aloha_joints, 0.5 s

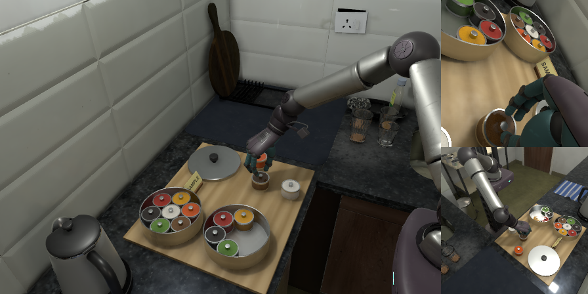R joints 57 58 34 81 12 45 -95, 557 -215 84, 0 1 -100, 66 75 0, 21, tips 15 29 124, 24 64 125, 6 65 125, -10 40 66, -22 39 60. Torso joints 741. Base. Camera 267 593 834, 37 -70 -61, -90 -44 -5
[0.996, 1.006, 0.596, 1.412, 0.217, 0.785, -1.660, 0.21, 0.015, 0.029, 0.124, 0.024, 0.064, 0.125, 0.006, 0.065, 0.125, -0.010, 0.040, 0.066, -0.022, 0.039, 0.060, 0.741, 0.000, 0.000, 0.000]

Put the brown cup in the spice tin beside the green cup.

[0.995, 1.009, 0.595, 1.414, 0.216, 0.777, -1.662, 0.22, 0.015, 0.028, 0.124, 0.024, 0.064, 0.125, 0.006, 0.065, 0.125, -0.010, 0.040, 0.066, -0.021, 0.039, 0.060, 0.741, 0.000, 0.000, 0.000]
